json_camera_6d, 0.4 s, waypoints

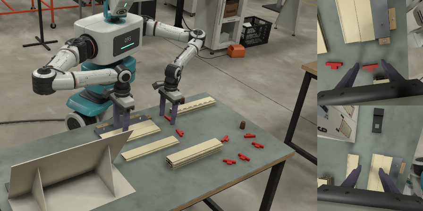R -163 96 1608, -8 86 50, -58 -45 68, 65. L 43 63 1868, -8 86 50, -56 -46 69, 82. Base. Camera 1006, 8 -86 -50
{"right": {"position": [-0.163, 0.096, 1.608], "rotation": [-0.814, 0.238, -0.530, -0.576, -0.450, 0.683], "gripper": 0.065}, "left": {"position": [0.043, 0.063, 1.868], "rotation": [-0.822, 0.227, -0.523, -0.564, -0.456, 0.688], "gripper": 0.082}, "base": [0.000, 0.000, 0.000]}

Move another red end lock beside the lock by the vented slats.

{"right": {"position": [-0.163, 0.096, 1.608], "rotation": [-0.821, 0.230, -0.523, -0.565, -0.457, 0.687], "gripper": 0.065}, "left": {"position": [0.048, 0.032, 1.845], "rotation": [-0.828, 0.221, -0.515, -0.555, -0.457, 0.695], "gripper": 0.082}, "base": [0.000, 0.000, 0.000]}
